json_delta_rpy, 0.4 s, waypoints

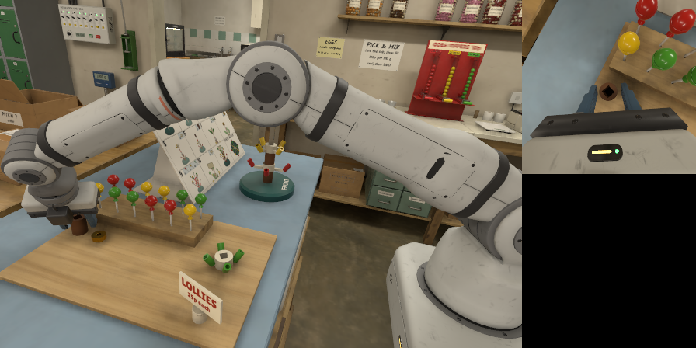R 817 64 35, 26 -43 -87, -85 -52 0, 43. Base. Camera 322 466 421, 23 -88 -42, -95 -29 8

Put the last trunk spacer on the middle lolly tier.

{"arm": {"rotation": {"roll": 0.1, "pitch": -0.1, "yaw": -0.3}, "grip": 0.01}, "base": {"forward": 0.2, "left": 0.0, "turn_left": 0.0}}
